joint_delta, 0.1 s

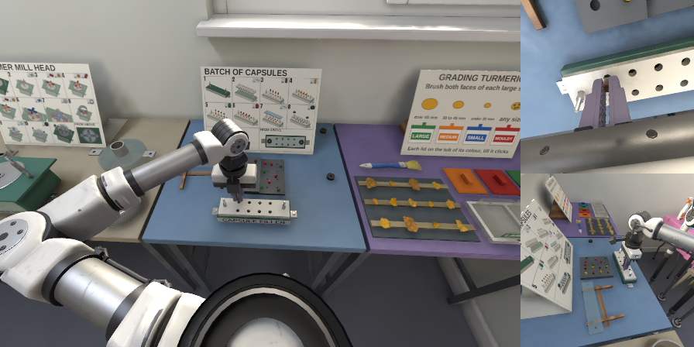R joints -77 89 89 128 90 91 129, 609 86 64, 0 0 -100, 0 -100 0, 6. Torso joints 606. Base. Camera 247 4 594, 65 3 -76, 5 -100 0

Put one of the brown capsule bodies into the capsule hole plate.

R500498504500504498500497
